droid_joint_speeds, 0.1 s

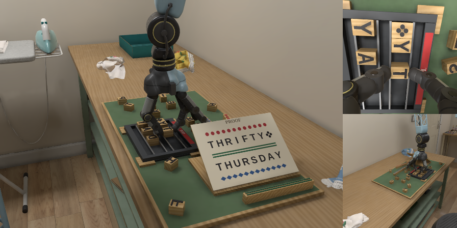R joints -26 73 6 119 22 -16 -14, 444 235 51, 4 1 -100, 94 35 5, 26, tips 0 -26 176, 30 103 172, 0 23 178, -30 111 168. Torso joints 843. Camera 452 -630 484, 0 91 -41, 100 0 1

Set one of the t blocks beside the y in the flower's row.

[0.00, 0.00, 0.00, 0.00, 0.00, 0.00, 0.00, 0.93, 0.000, -0.016, 0.001, 0.000, 0.000, 0.000, 0.000, 0.013, 0.003, 0.000, 0.000, 0.000, 0.000]
